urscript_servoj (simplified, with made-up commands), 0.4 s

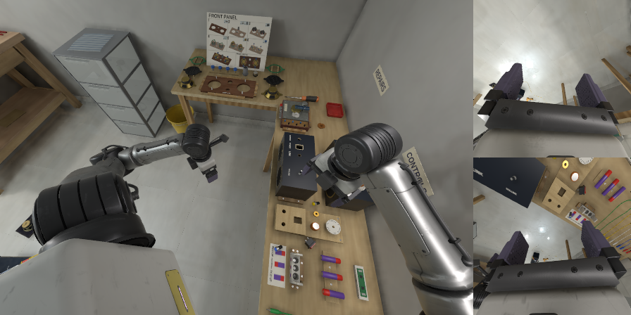R joints 78 4 -71 91 77 -108 83, 479 76 311, 0 0 -100, 0 -100 0, 94. L joints -18 49 12 143 56 -114 35, 258 367 161, 0 0 -100, 0 -100 0, 94. Torso joints 402. Base. Camera 196 57 735, 27 43 -86, 84 -54 0
right: servoj([1.3554, 0.0659, -1.2359, 1.5822, 1.3464, -1.8852, 1.4444])
right: rq_move(0)
left: servoj([-0.3218, 0.8490, 0.2011, 2.4986, 0.9807, -1.9845, 0.6064])
left: rq_move(0)
set_torso([0.402])
set_base([0.000, 0.000, 0.0000])

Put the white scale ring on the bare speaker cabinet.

right: servoj([1.4172, 0.0493, -1.1887, 1.5649, 1.4028, -1.9393, 1.4545])
left: servoj([-0.3116, 0.8533, 0.2116, 2.5068, 0.9999, -1.9993, 0.6147])
set_torso([0.359])
